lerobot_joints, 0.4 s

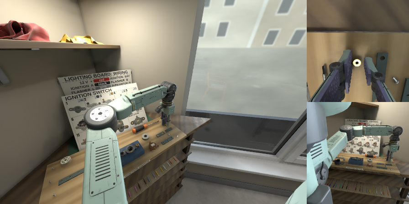R joints -1 108 90 81 -108 -93 4, 666 -378 43, 1 -1 -100, -99 -11 -1, 20. Torso joints 585. Base. Camera 236 -44 483, 77 -43 -47, -48 -87 0
{"j1.pos": -1.3, "j2.pos": 108.3, "j3.pos": 89.5, "j4.pos": 80.7, "j5.pos": -107.7, "j6.pos": -92.6, "j7.pos": 3.9, "grip.pos": 17, "t1.pos": 585.2, "forward.pos": 0.0, "left.pos": 0.0, "turn_left.pos": 0.0}

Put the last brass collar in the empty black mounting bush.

{"j1.pos": -1.3, "j2.pos": 108.3, "j3.pos": 89.5, "j4.pos": 80.7, "j5.pos": -107.7, "j6.pos": -92.6, "j7.pos": 3.9, "grip.pos": 7, "t1.pos": 585.2, "forward.pos": -0.1, "left.pos": 0.1, "turn_left.pos": 0.0}
